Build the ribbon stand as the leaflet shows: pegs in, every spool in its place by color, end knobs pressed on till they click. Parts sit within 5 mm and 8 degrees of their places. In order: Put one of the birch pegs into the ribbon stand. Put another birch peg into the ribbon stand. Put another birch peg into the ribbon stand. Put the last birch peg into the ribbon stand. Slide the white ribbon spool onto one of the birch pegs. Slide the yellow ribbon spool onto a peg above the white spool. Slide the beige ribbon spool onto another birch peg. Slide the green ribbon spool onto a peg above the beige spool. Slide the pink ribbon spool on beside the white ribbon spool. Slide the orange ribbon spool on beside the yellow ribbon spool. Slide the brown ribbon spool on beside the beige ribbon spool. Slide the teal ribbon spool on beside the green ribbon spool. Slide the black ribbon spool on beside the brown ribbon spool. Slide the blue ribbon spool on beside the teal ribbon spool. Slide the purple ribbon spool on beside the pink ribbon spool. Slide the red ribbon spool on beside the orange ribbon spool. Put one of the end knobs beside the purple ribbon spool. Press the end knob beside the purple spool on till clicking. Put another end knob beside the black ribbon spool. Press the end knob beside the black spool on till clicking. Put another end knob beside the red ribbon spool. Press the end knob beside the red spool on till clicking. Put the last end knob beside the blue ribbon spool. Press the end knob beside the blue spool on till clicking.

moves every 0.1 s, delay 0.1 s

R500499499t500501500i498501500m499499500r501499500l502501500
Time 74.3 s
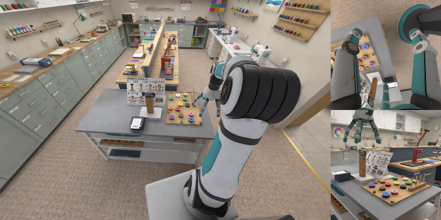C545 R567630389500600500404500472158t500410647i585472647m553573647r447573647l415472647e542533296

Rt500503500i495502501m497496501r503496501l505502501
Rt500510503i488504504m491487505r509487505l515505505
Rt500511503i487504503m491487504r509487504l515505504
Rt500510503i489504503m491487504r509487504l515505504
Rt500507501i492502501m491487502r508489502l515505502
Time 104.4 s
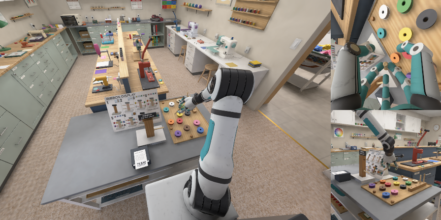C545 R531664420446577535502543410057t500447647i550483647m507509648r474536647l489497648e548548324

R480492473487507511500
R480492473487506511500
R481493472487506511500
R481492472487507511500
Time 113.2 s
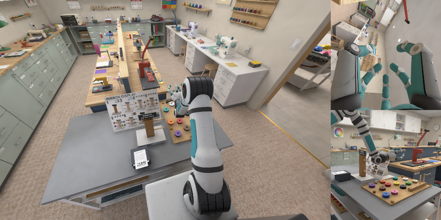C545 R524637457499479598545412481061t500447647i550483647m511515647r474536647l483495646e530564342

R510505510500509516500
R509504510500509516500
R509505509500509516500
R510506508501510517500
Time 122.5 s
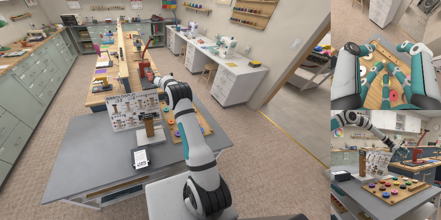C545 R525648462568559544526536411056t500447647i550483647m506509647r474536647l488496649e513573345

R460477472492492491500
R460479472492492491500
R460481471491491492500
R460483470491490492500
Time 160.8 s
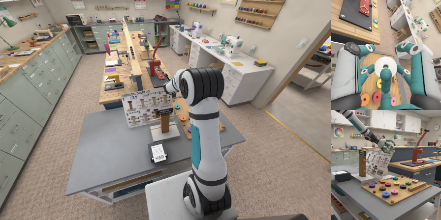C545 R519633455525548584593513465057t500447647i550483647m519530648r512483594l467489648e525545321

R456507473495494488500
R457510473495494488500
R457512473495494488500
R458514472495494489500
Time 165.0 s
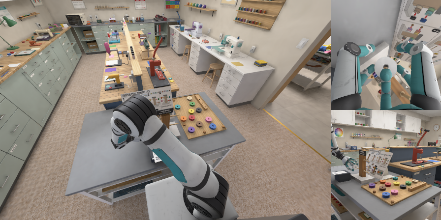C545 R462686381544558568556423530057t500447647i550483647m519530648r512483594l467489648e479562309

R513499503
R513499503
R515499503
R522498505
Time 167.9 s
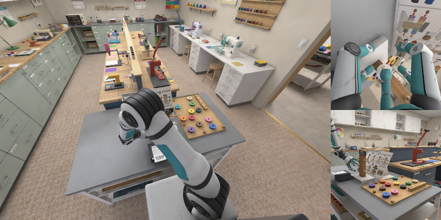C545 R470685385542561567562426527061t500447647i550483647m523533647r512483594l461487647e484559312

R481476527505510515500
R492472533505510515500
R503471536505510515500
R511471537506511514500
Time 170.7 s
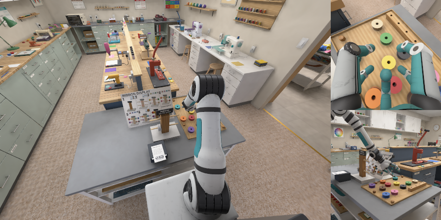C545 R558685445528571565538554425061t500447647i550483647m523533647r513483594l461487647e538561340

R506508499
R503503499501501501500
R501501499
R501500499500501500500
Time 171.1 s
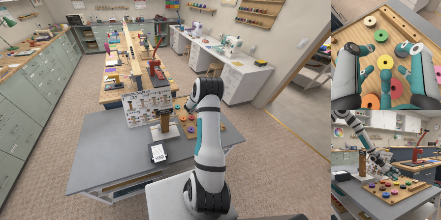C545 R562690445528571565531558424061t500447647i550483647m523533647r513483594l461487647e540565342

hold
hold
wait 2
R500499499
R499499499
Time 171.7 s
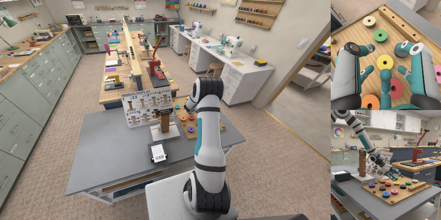C545 R562690445529571565530557424061t500447647i550483647m523533647r512483594l461487647e540565343

hold
hold
hold
R503504506
R504510513500499500500
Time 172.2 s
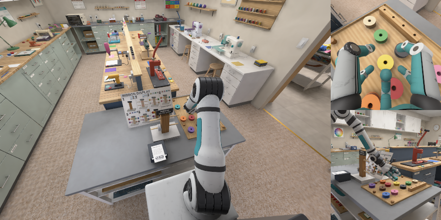C545 R561690445529571565530557424061t500447647i550483647m523533647r512483594l461487647e540565343

R504518512
R503523507
R501520502
R500513500
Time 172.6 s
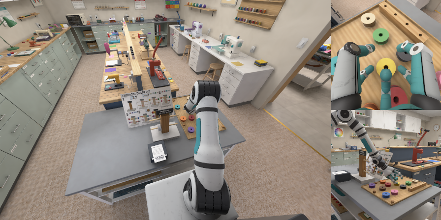C545 R563698450528571565531557424061t500447647i550483647m523533647r512483594l461487647e541572347

R500507499
hold
hold
hold
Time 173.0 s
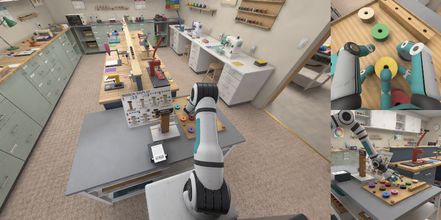C545 R563702450528571565531557424061t500447647i550483647m523533647r513483594l461487647e541575349

Rm499497501l503501501
hold
Rl504501501
Rm497496500l505502500
Rm497496499l505502499
Rm497496499l506502499
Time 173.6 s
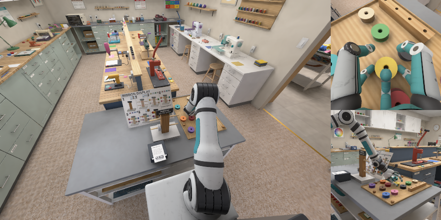C545 R563702450528571565531557424058t500447647i550483647m522530648r513483594l465489648e541575349

Rm496495499l506502498
Rl506502498
Rm495495498l506503498
hold
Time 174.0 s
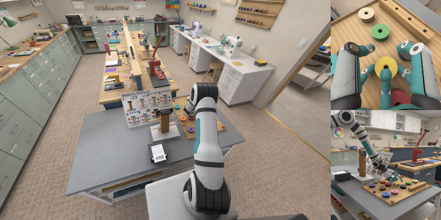C545 R563702450528571565531557424057t500447647i550483647m521528648r513483594l468489648e541575349

Rm494496498l506504498
Rl505505498
R500498499
R500491499
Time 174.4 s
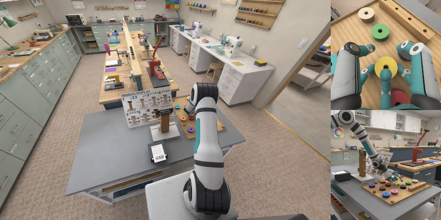C545 R563702450528571565531557424057t500447647i550483647m521528648r513483594l468489648e541575349

R500483499
R500480499
R500483499
R500490499
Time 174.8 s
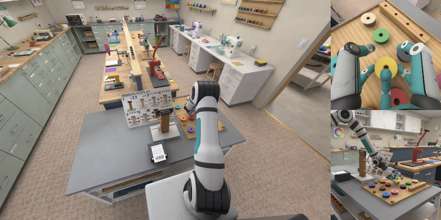C545 R563696450528571565531557424057t500447647i550483647m521529648r513483594l467490648e541571347

hold
hold
R501498500
hold
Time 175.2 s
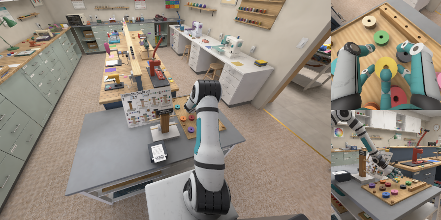C545 R563694450528571565531557424057t500447647i550483647m521529648r513483594l467490648e541570346

R500497499
R498489499500499499500
R495479498499498498500
R488468497499495494500
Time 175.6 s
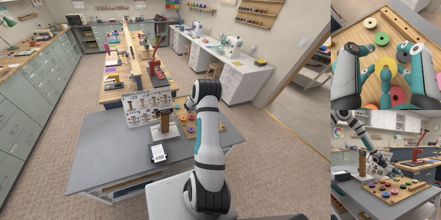C545 R562691451528571565532557424057t500447647i550483647m521529648r513483594l467490648e541569345

R481460495498492491500
R475456494497490489500
R470455493496489487500
R466458491495489486500
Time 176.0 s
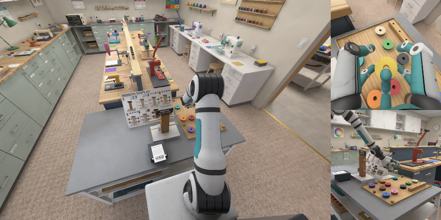C545 R553673449530569566549549428057t500447647i550483647m521529648r513483594l467490648e536558337

R463462488495489486500
R460467486495489485500
R457472484494490485500
R455477482494491485500
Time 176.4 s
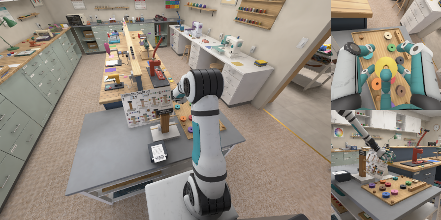C545 R536657444534567567570530435057t500447647i550483647m521529648r513483594l467490648e528549327

R455480481494491484500
R454481481493491484500
R454482480493491485500
R454483478493491485500
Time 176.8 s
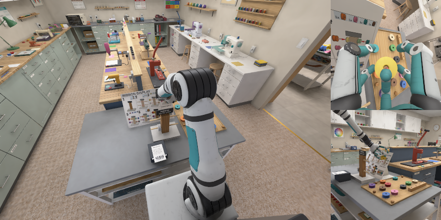C545 R516649436540564565582505444057t500447647i550483647m521529648r512483594l467490648e520546320

R455485476493491485500
R456486475493491485500
R458486474492491485500
R460488471492491485500
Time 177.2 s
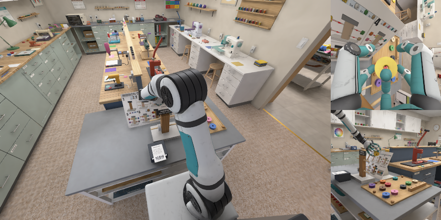C545 R496642425546561564588480457057t500447647i550483647m521529648r513483594l467490648e512544315

R462490469492491486500
R465494467492491486500
R468496465493491485500
R471500463493491485500
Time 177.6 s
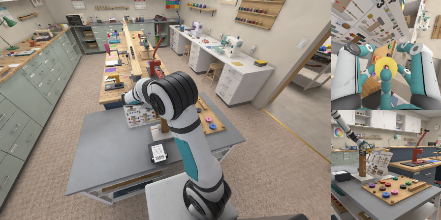C545 R479639411550558564586456473057t500447647i550483647m521529648r513483594l467490648e505544309

R473502463492491485500
R476504462492492485500
R479508461492492485500
R482513461492491485500
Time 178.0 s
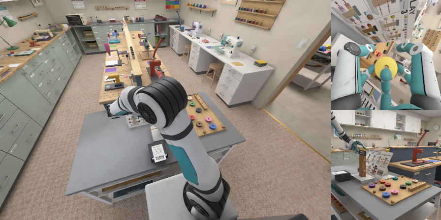C545 R468640397554554565577437488057t500447647i550483647m521529648r513483594l467490648e498545304

R485516461493491486500
R488518462493492486500
R491520466493493487500
R495516475495495491500
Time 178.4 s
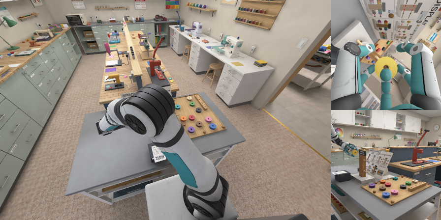C545 R460648379557548566559420508057t500447647i550483647m521529648r512483594l467490648e491547300

R498510484497496494500
R500505491498498497500
R501501495
R501500498499500500500
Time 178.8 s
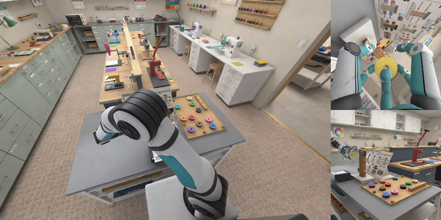C545 R459652372558547567552416514057t500447647i550483647m521529648r513483594l467490648e487549298

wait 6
R502499499
hold
hold
hold
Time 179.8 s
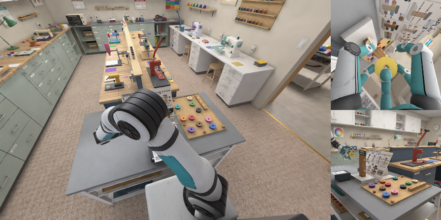C545 R459652372558547567552416515057t500447647i550483647m521529648r513483594l467490648e487549298

R501505506500500499500
R501512514
R504518520501500499500
R508519521
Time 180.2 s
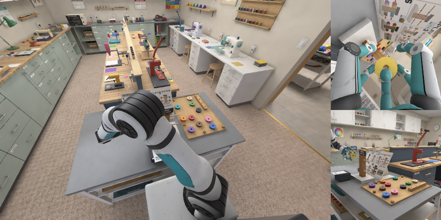C545 R459656376558546567551415515057t500447647i550483647m521529648r513483594l467490648e485552300

R512512515
R513504508500500500500
R513499504
R513498502
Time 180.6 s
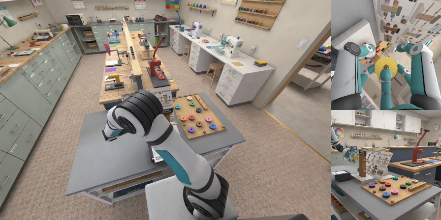C545 R463661382559546567550415514057t500447647i550483647m521529648r513483594l467490648e484555305

R513498502
R515499503
R522499506
R530498508
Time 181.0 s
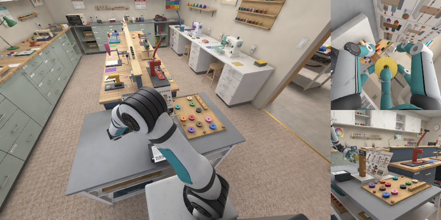C545 R470661384559546567550415514057t500447647i550483647m521529648r513483594l467490648e486553306

R532497508
R530498506
R522498505
R514499503
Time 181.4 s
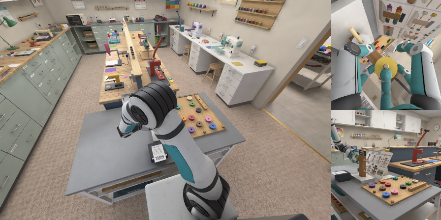C545 R481660387559546567550415514057t500447647i550483647m521529648r513483594l467490648e492550307

R508499501
hold
hold
Rm502503500l496499500
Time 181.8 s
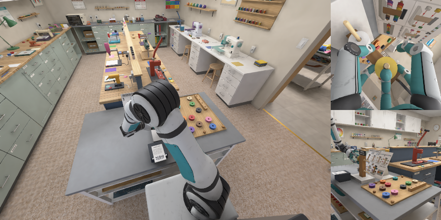C545 R485660388559546567550415514057t500447647i550483647m521529648r512483594l467490648e494549308

Rl497499500
hold
Rm502503500l497499500
hold
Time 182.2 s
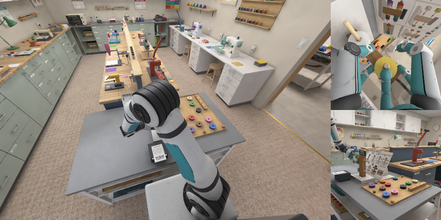C545 R485660388559546567550415514059t500447647i550483647m522531648r513483594l464489648e494549308

Rm501501499l498499499
hold
hold
Rl499500500
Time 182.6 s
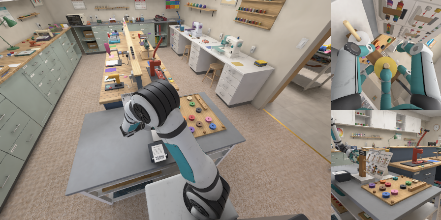C545 R485660388559546567550415514060t500447647i550483647m524532647r512483594l462488647e494549308

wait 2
R496495493
R490491487
R485490485500501502500
R481489488500502504500
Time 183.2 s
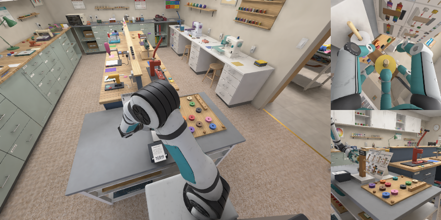C545 R483659385559546567550415514060t500447647i550483647m524533647r513483594l462488647e494548306

R476480494501504507500
R473470503503506511500
R483464517504508514500
R496463530505510515500
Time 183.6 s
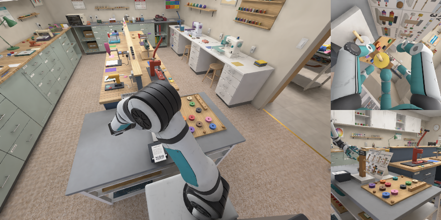C545 R472650383557550565560420509060t500447647i550483647m524533647r513483594l462488647e495546302

R509468540506510514500
R516475545506510513500
R523481546506510513500
R528485545506509513500
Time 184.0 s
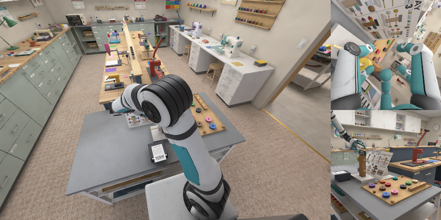C545 R473638397555557561574433495060t500447647i550483647m524533647r513483594l462488647e501544305

R532487543506509512500
R534489542506509511500
R535491541507509511500
R537491540507508511500
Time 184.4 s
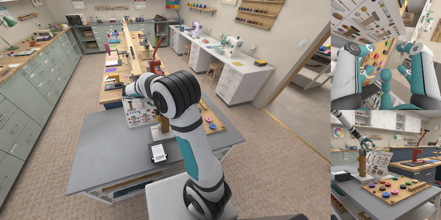C545 R486632419553562558584451476060t500447647i550483647m524533647r513483594l462488647e507544311

R539492539506508511500
R540494538506508511500
R540496537507508510500
R541496536507507510500
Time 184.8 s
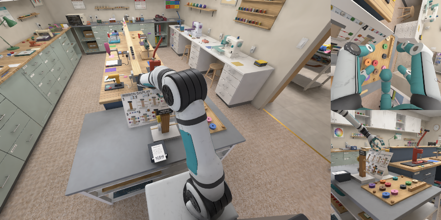C545 R503629437550566557586468461060t500447647i550483647m524533647r513483594l462488647e513546318

R542499535507507511500
R542502535508508512500
R542507535508508512500
R541513534507507512500
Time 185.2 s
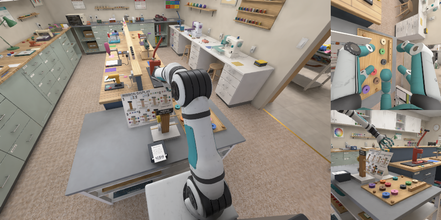C545 R520629453546568558585487448060t500447647i550483647m524533647r513483594l462488647e520550326

R538521532507506512500
R535527530507507512500
R532532528507507512500
R529536527507506512500
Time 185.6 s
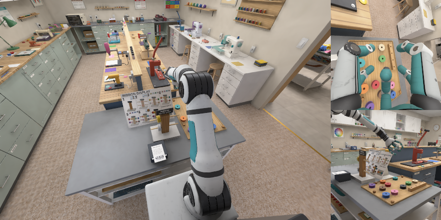C545 R537638468540570560578508438060t500447647i550483647m524533647r513483594l462488647e526557336

R527539526507505512500
R525542524507505513500
R524543523507506513500
R523544522507506512500
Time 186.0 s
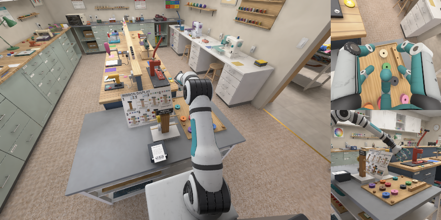C545 R549655480532570563569528433060t500447647i550483647m524533647r513483594l462488647e533570346

R522546520508505512500
R521546518509504513500
R520543516508504513500
R518539513508504511500
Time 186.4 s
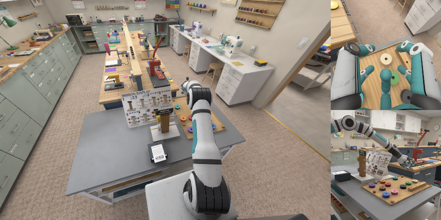C545 R557672488526569568558545432060t500447647i550483647m524533647r513483594l462488647e539586354

R513530509506503508500
R507519505504501506500
R504509502503500503500
R502505499502500501500
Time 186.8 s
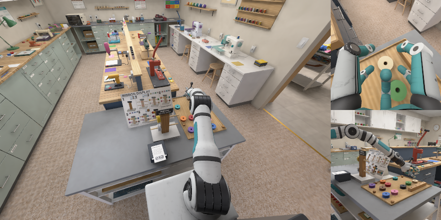C545 R565688494519565573545560434060t500447647i550483647m524533647r513483594l462488647e544599358

R500502499
hold
hold
hold
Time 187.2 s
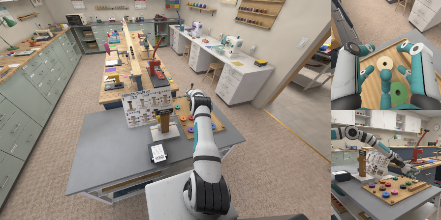C545 R565690494518564574545562435060t500447647i550483647m524533647r513483594l462488647e545601358

hold
hold
hold
R498499498
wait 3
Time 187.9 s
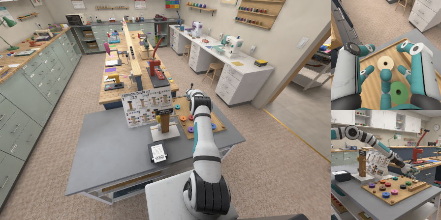C545 R565690494518564574545562435060t500447647i550483647m524533647r513483594l462488647e544600358

R501503506500503500500
R501509513500506501500
R500519512500505501500
R501523507501503500500
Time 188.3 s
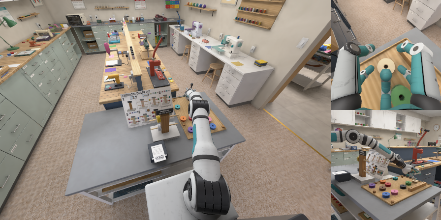C545 R565693498522565573541562433060t500447647i550483647m524533647r513483594l462488647e544607359

R501520502
R500513499
R500506498
R500502499
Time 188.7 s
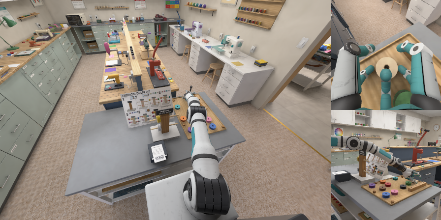C545 R565701499523564573540562433060t500447647i550483647m524533647r513483594l462488647e543619360

hold
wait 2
Rm498497501l503501501
hold
Rm498497500l504501500
